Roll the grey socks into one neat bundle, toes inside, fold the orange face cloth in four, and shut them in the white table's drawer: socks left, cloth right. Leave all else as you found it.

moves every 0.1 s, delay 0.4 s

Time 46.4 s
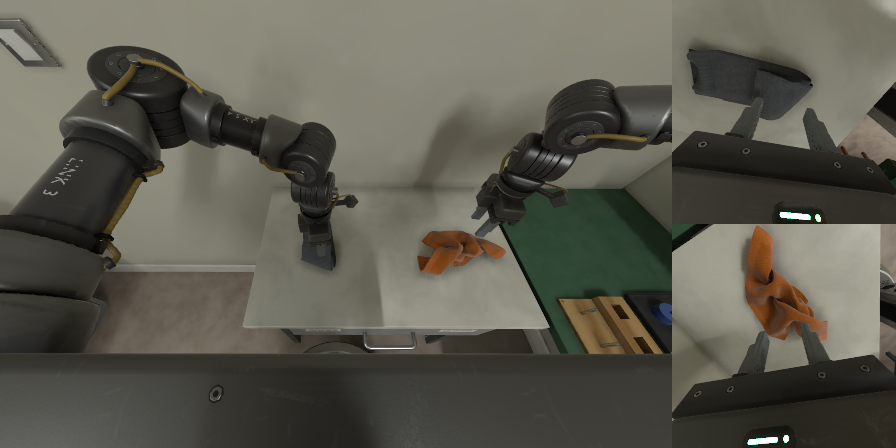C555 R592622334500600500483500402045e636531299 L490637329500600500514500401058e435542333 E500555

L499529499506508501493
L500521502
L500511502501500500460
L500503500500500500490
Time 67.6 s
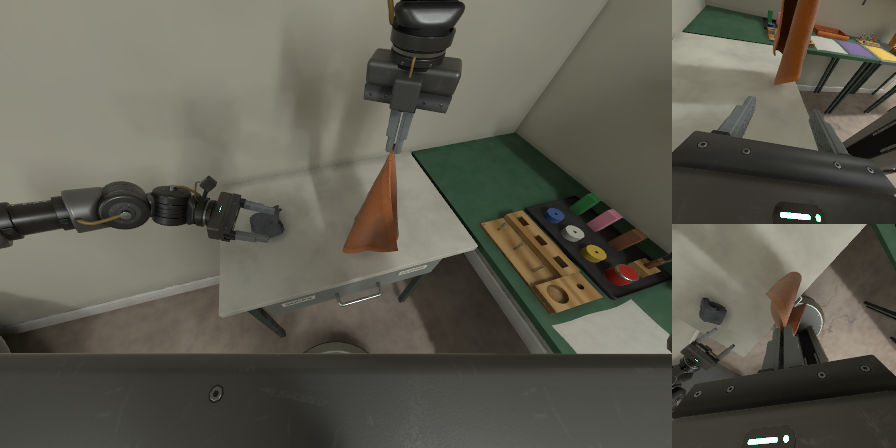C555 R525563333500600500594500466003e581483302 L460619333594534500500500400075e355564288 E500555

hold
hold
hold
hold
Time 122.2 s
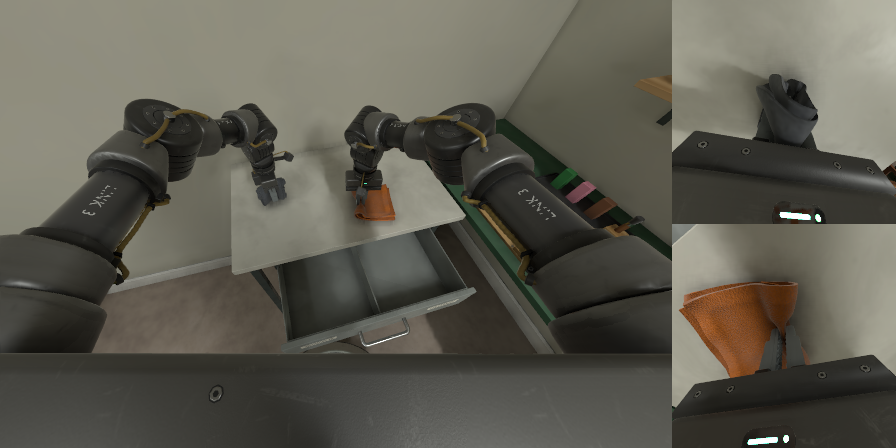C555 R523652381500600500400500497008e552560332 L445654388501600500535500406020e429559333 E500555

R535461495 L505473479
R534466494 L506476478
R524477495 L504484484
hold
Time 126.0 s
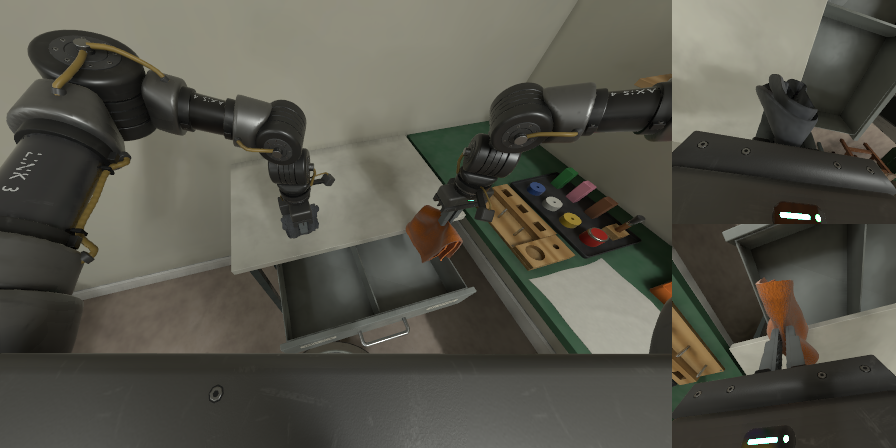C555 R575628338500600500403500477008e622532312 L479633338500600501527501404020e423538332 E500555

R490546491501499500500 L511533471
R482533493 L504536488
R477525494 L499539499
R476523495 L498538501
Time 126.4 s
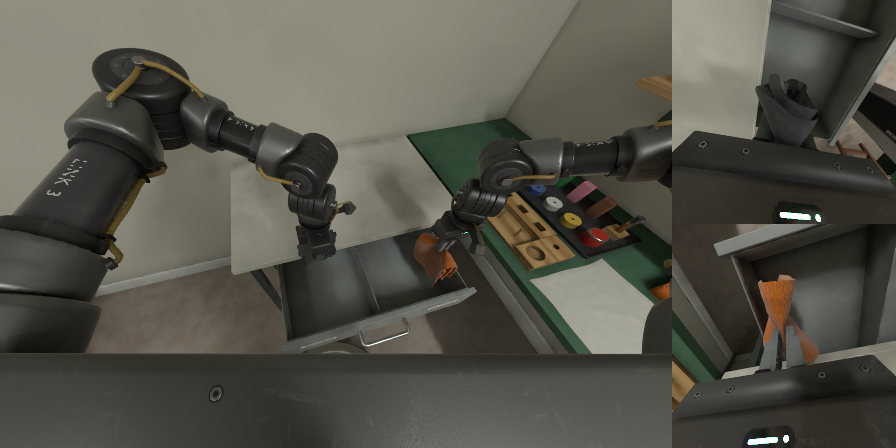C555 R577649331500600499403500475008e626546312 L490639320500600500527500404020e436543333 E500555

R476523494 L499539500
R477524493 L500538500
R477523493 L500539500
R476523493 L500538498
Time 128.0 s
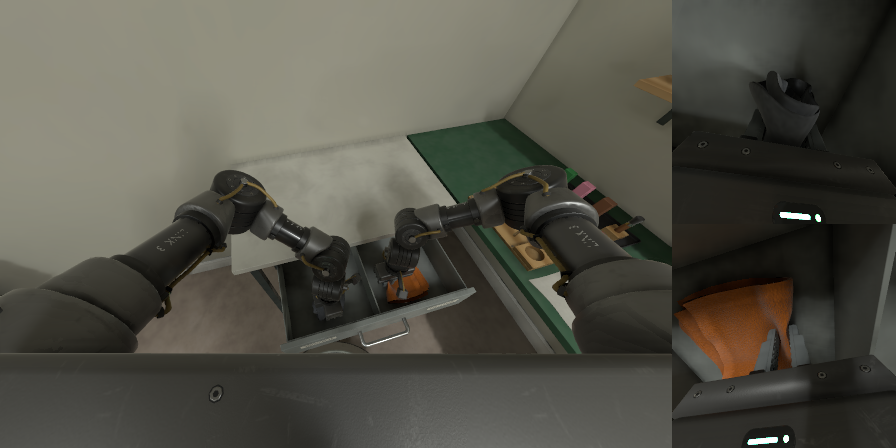C555 R544689321500600500403500474023e594583324 L496690301500600500527500404044e450589325 E500555

hold
hold
hold
hold
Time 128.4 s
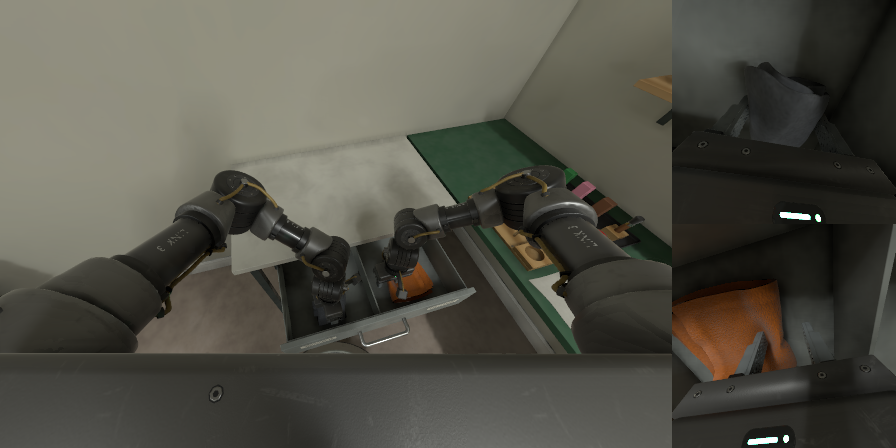C555 R544689321500600500404500474050e594584324 L496690301500600500526500404084e450589325 E500555

hold
L499500501
R500501501
L499501501
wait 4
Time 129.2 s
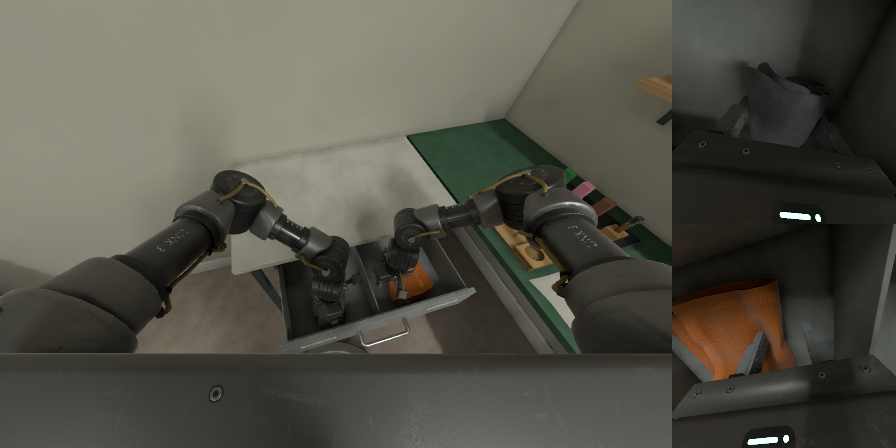C555 R544689321500600500404500474050e594584324 L496689301500600500526500404084e449589325 E500555

R500500500
R500488500 L499487502
R500468500 L498464507
R500451500 L497445511
R500444500e507458509 L497438512
R502444500500492500500 L494438511
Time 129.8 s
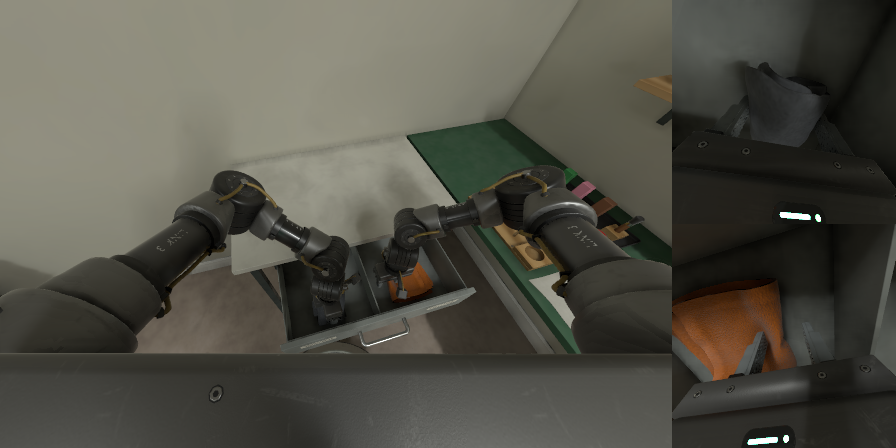C555 R544689321500600500404500474050e594584324 L496690301500600500526500404084e449589325 E500555

R507445500500476500500 L490439512e489445511
R519452499500463500500 L479445512e481439509
R534462499500456500500 L466453510e469443505
R546472498499453499500 L454461509e451455502
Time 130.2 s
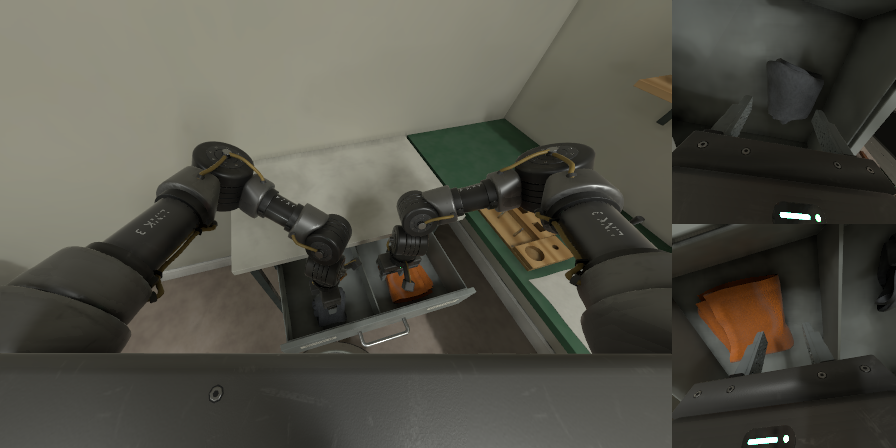C555 R544670321500600500404500473050e596573326 L495669305500600500526500404084e447576330 E500555

R552480499499453499500 L447468508e442467497
R553485499500453499500 L443472507e437472492
R554487499500453500500 L441474507e434475486
R555486498500452500500 L442473507e430474481
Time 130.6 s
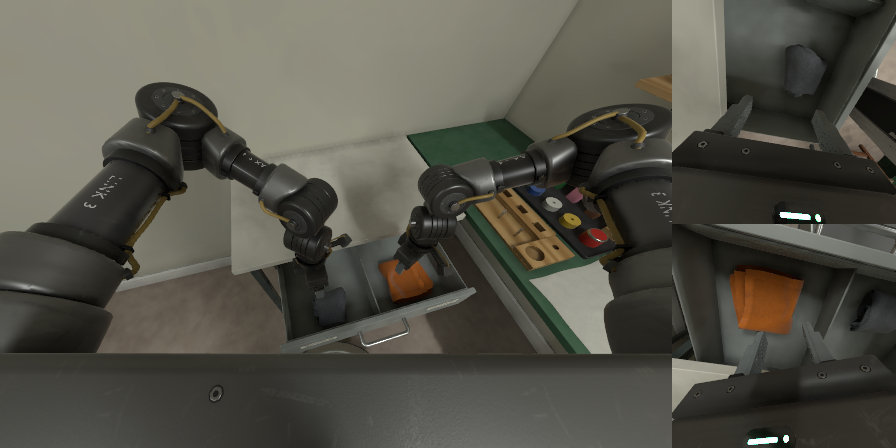C555 R553653321500600501428500430050e605556325 L485648309500600501526501404084e439554334 E500555

R555486498500452500500 L443474507e433476475
R543489499500462500500 L455479505e447481477
R524495499500479499500 L475489503e471491486
Le492497496
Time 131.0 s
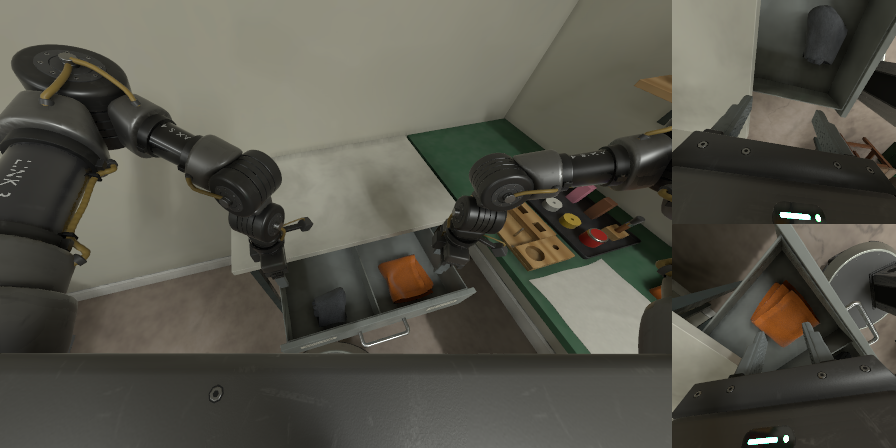C555 R574646320500600500484500401050e624548313 L463637312500600500526500404084e415541331 E500555

L500501501
R500500501500500500500
hold
hold
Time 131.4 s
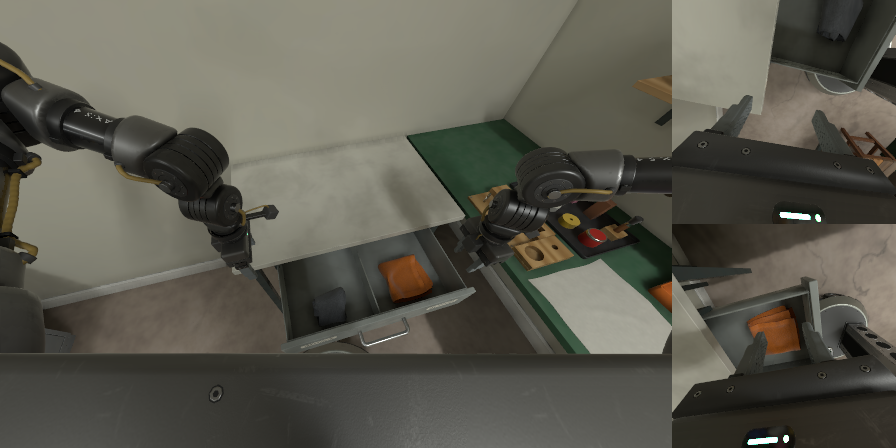C555 R588643320500600500526500403050e638545300 L448630314500600500526500404084e394535323 E500555

hold
hold
R500500501 L500500501
R500500501
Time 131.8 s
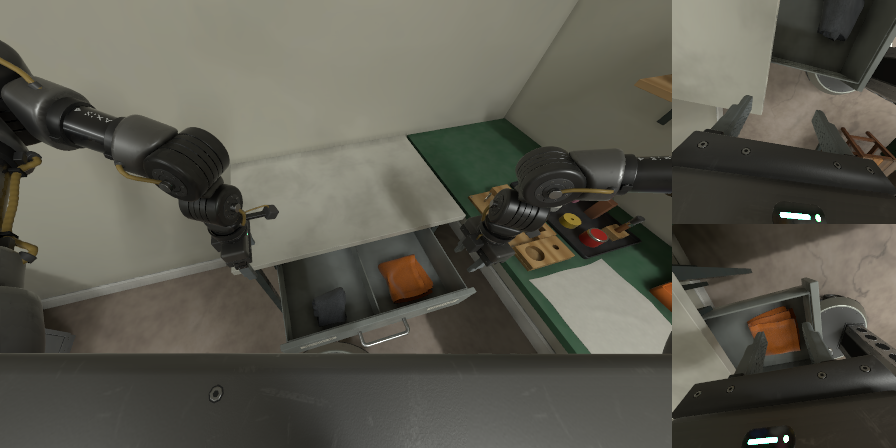C555 R588643320500600500526500403050e638545299 L448630314500600500526500404084e394534322 E500555

hold
hold
R491505483499500500460
R483510466499500500460
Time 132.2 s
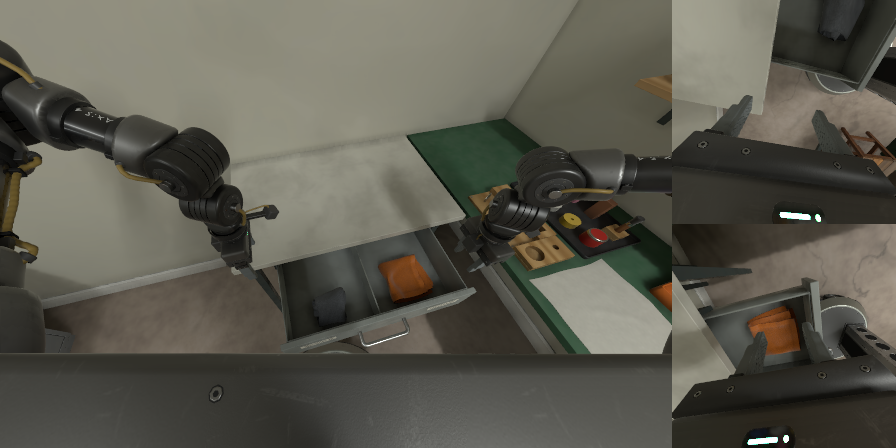C555 R588643320500600500526500403050e638545299 L448630314500600500526500404084e395534322 E500555

R478514455498500499460
R479514454498500499460
R478514455498500500471e481516520
R478516456498500500500e474519524
R478523463
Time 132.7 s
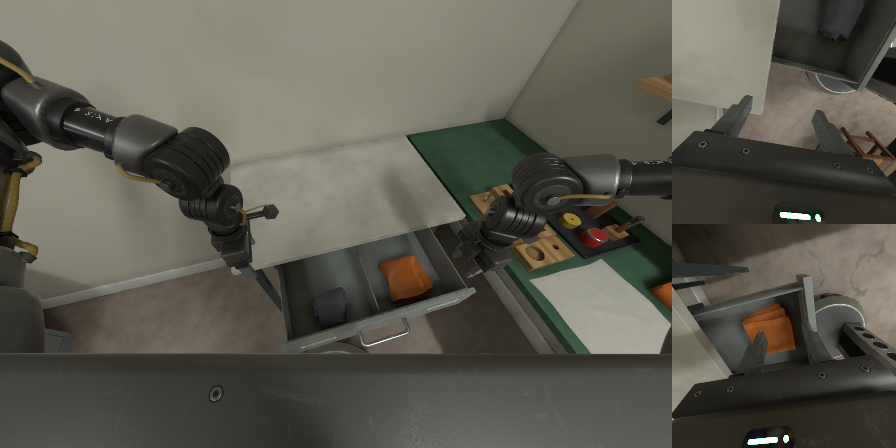C555 R585645314500600499526499403043e637547301 L448630314500600500526500404084e394534322 E500555

R479532469498500499500
R481540481498500500500
R483544489498500500500
R484547494498500500500
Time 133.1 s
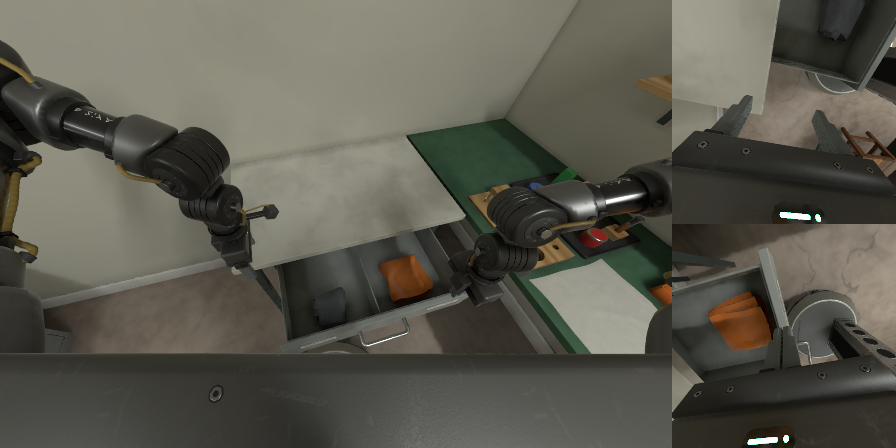C555 R577650297501600497526497403000e630554309 L448630314500600500526500404084e395534323 E500555

R485545496
R488530501503500501500
R493512507507500502500
R494501518512500503500e504502498
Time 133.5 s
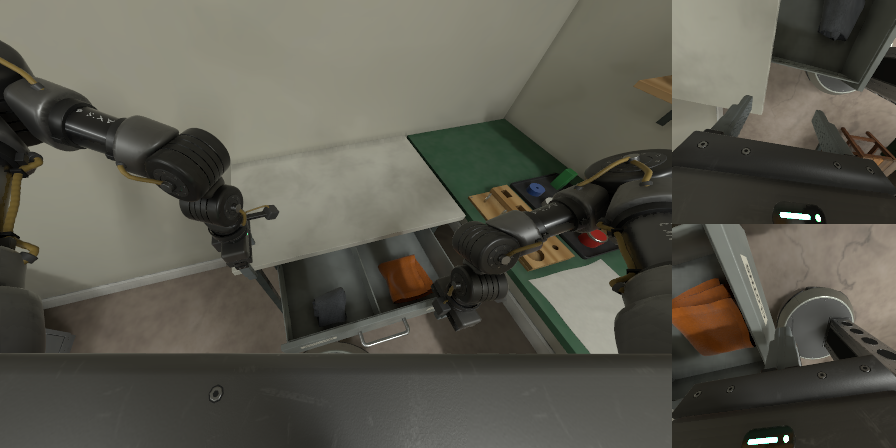C555 R569665288502600495526495404000e619570315 L448631314500600500526500404084e395535322 E500555

R493499529515500504500e507500496
R489499542519500506500e512502490
R484499558524500507500e519506484
R481499566526501508500e525511476
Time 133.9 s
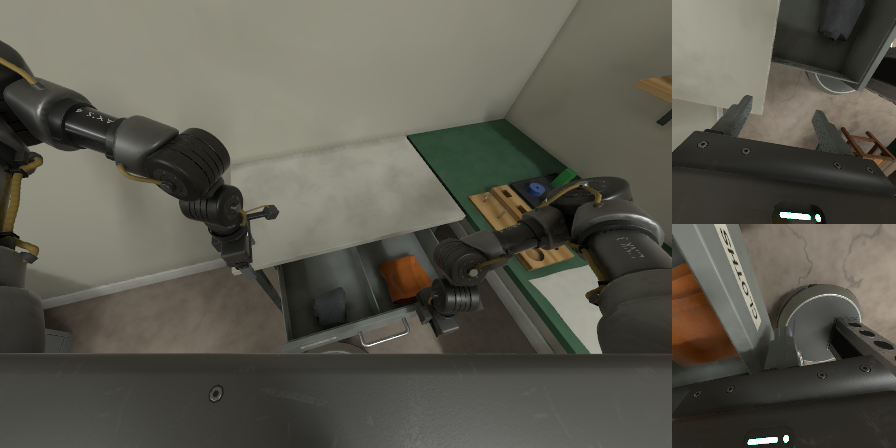C555 R564678288501600497526497404000e615582314 L448631314500600500526500404084e395535322 E500555

R480498567527501508500e529517467
R482497561525501507500e529523461
R483496554522500506500e523530458
R484496551521500506500e513535461
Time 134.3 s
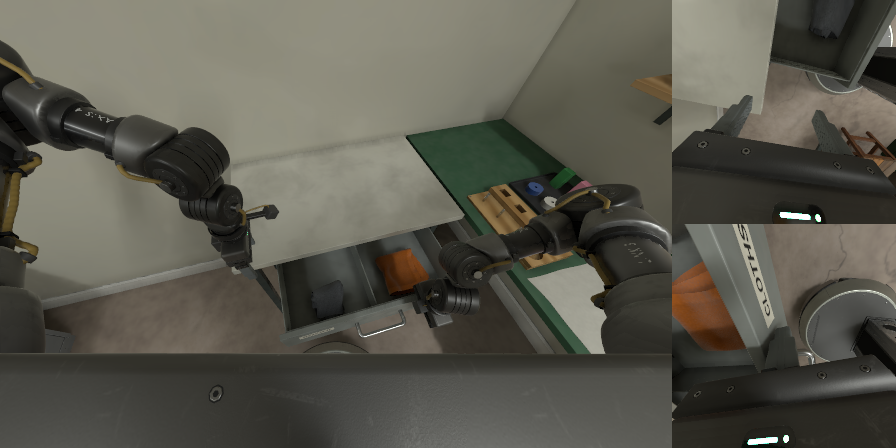C554 R561678301494598520526521406000e619584312 L448630314500600501526501404084e394534324 E500555

R484495554522500506500e501540466 L498501501
R484495557523501507500e490538477
R485494554520501506500
R486494549515500505500
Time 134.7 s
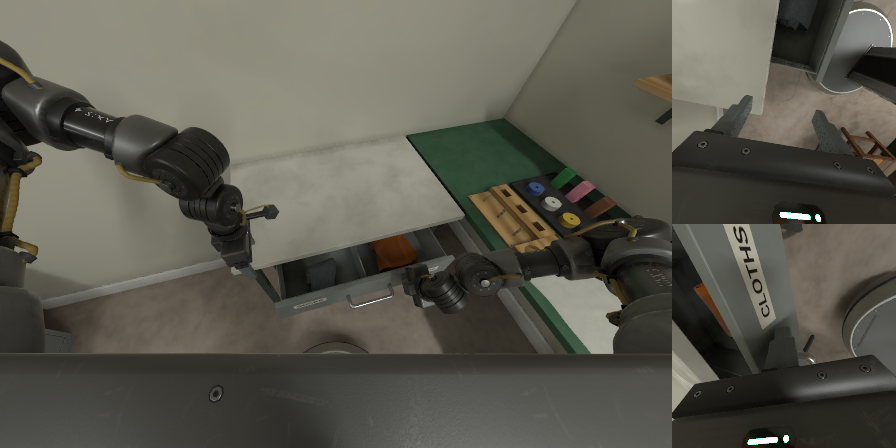C555 R555679321487587548523550417000e629592297 L448630314500600500526500404084e394534323 E500555

R488493541509500503500
R490493535
R492493528504501502500
R493493525
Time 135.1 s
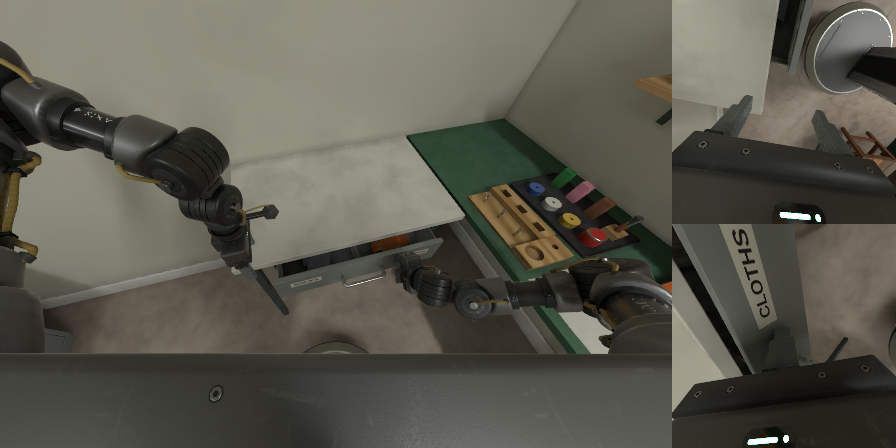C555 R551679338482571568519571432000e627605287 L448630314500600500526500404084e394534323 E500555

R494493521
R494493520
R495493517
hold
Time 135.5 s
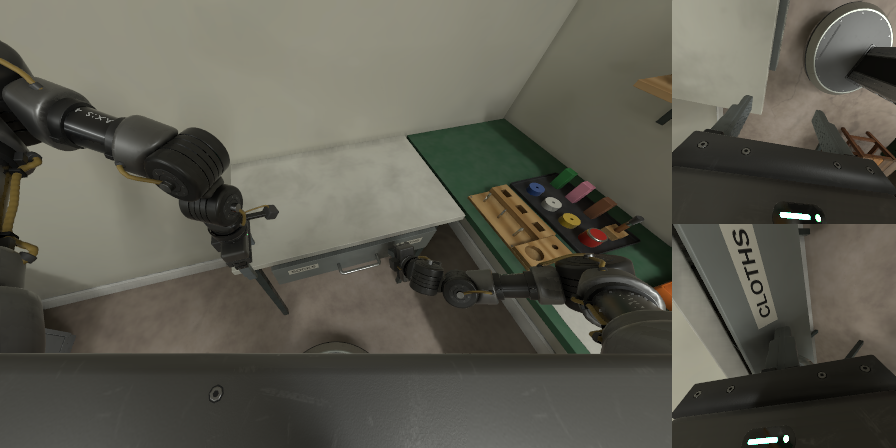C555 R548679348481567572518574436000e624606291 L448630314500600500526500404084e394534323 E500555

hold
hold
hold
hold
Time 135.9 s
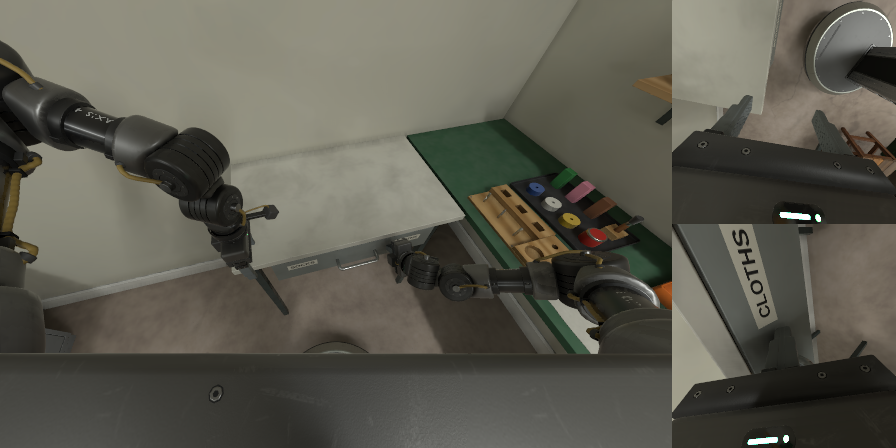C555 R547679351481567572518575436000e623606292 L448630314500600500526500404084e394534323 E500555

hold
hold
hold
hold
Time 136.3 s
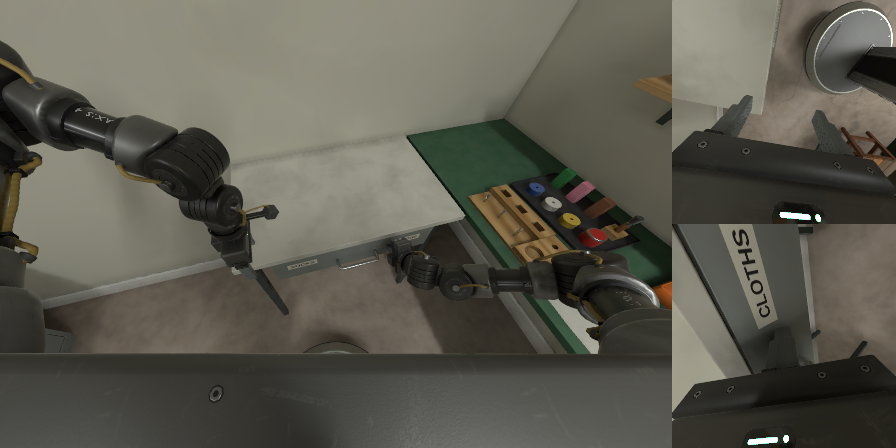C555 R547679351481567572518575436000e623606292 L448630314500600500526500404084e394534323 E500555

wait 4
R503484492502501502540
R508475475500501502540e518491489
R512475467495502502540e522480494 L500500500
R510477475491503502540e518469507
R509478482488504502540e514459517
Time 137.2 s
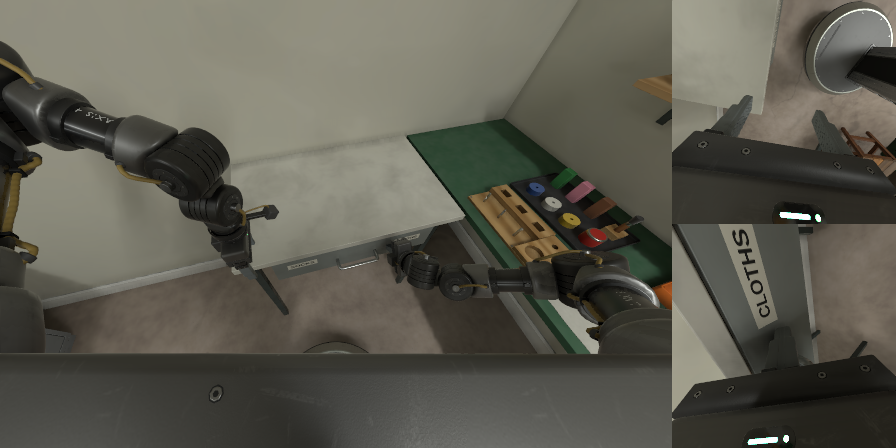C555 R547679351481566572518575436000e623606292 L448630314500600500526500404084e394534323 E500555

R508479484487504501540e508454525
R510479488487505501535e499451532
R511478492487505500500e490450538
R512477495487505500500e485452536
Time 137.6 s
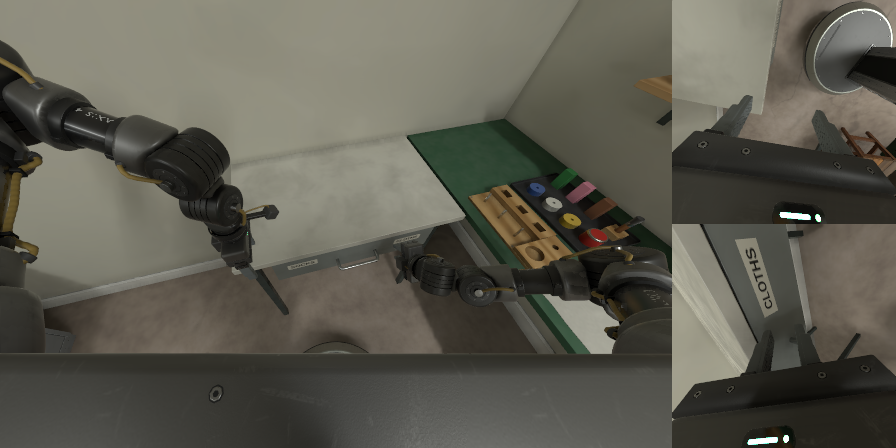C555 R551669341481571568514570430038e630599291 L448630314500600500526500404084e394534323 E500555

R513477496487505499500
R516473494484506499500
R522463489479508498500
R529458481475511497500
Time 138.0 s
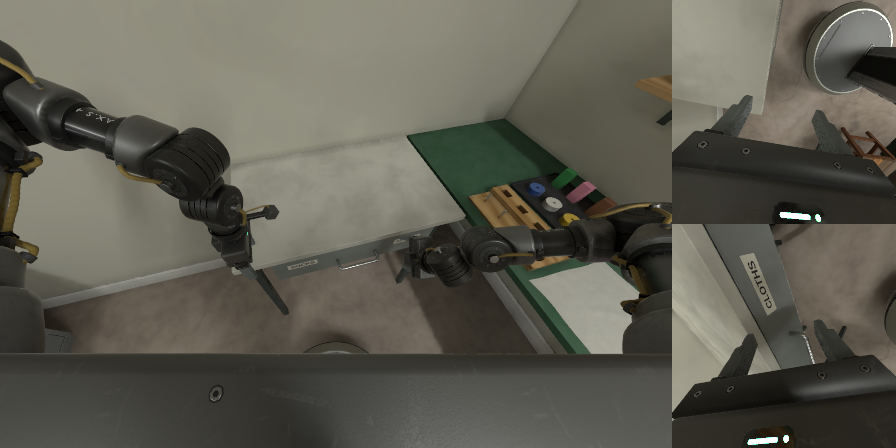C555 R555661336484581556508558419080e631582301 L448630314500600500526500404084e395534323 E500555

R534458473474513496500
R537463465474513495500e510451490
R539467460474513494500
R531475466479511495500
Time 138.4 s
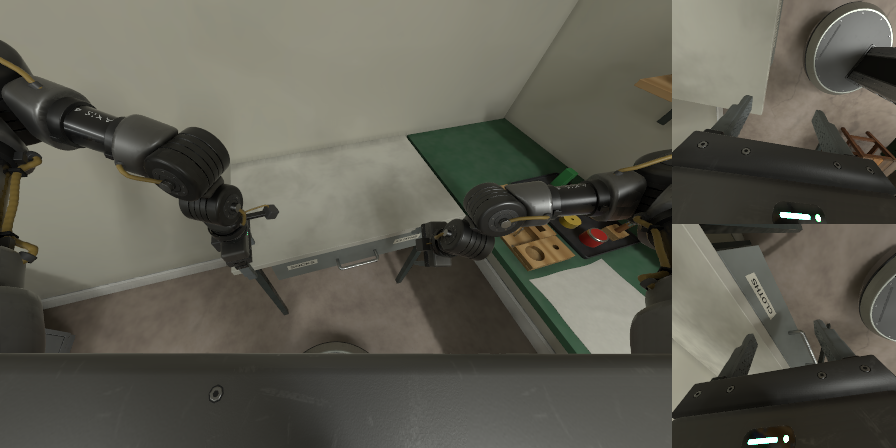C555 R562649333488592538501538408080e627563310 L448630314500600500526500404084e395534322 E500555

R517486481488506497500
R505496493495502499500
hold
hold
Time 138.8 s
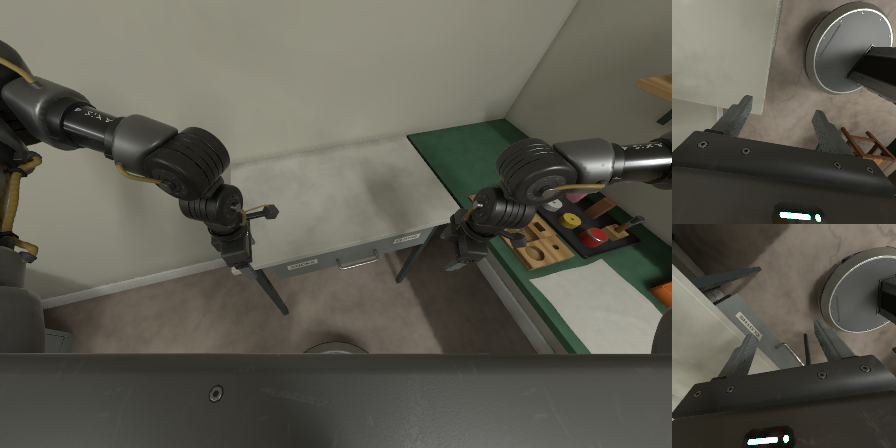C555 R576635320498600507486507401080e631544307 L448630314500600500526500404084e395534323 E500555

hold
hold
R501499499
hold
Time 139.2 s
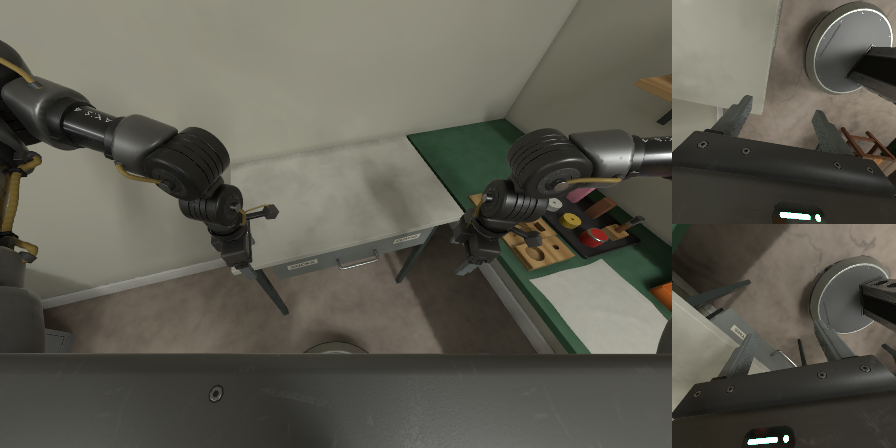C555 R578633317499600500483500402080e633541304 L448630314500600500526500404084e395534322 E500555

hold
hold
hold
hold
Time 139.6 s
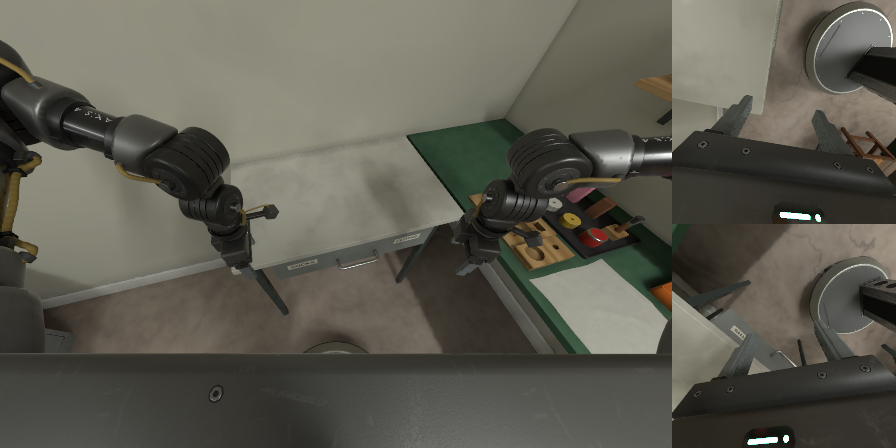C555 R578633317500600500483500402080e633541305 L448630314500600500526500404084e395534322 E500555

hold
hold
hold
hold
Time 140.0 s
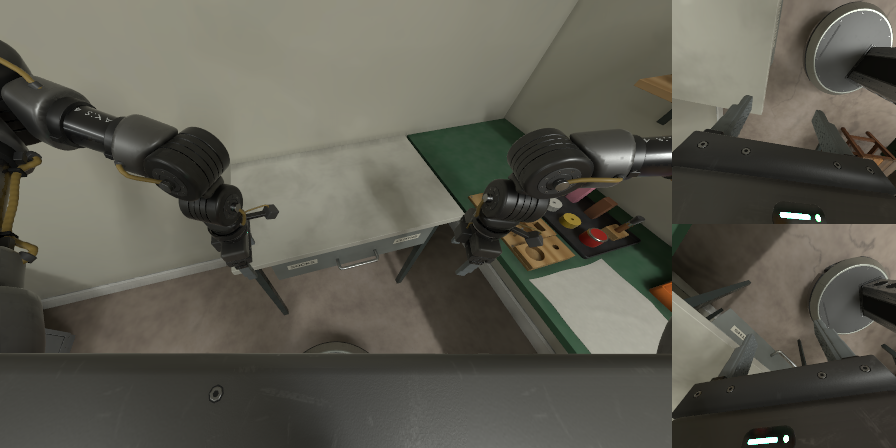C555 R578633317500600500483500401080e633541304 L448630314500600500526500404084e395534322 E500555

hold
hold
hold
hold
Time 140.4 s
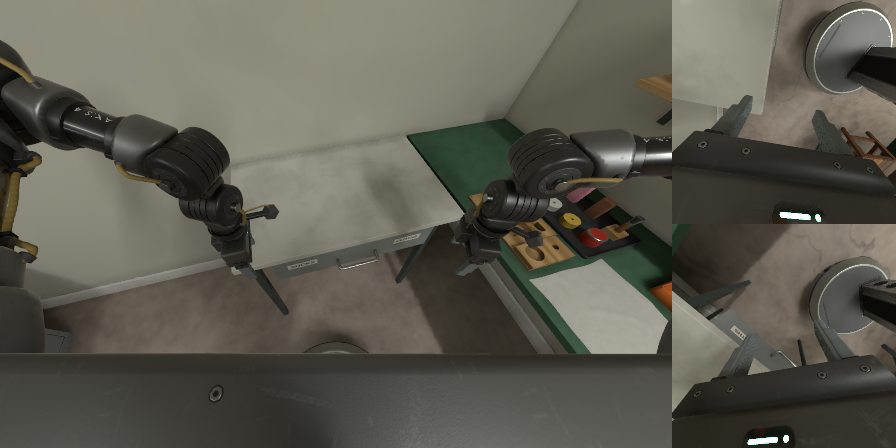C555 R578633317500600500483500401080e633541304 L448630314500600500526500404084e395534322 E500555

done
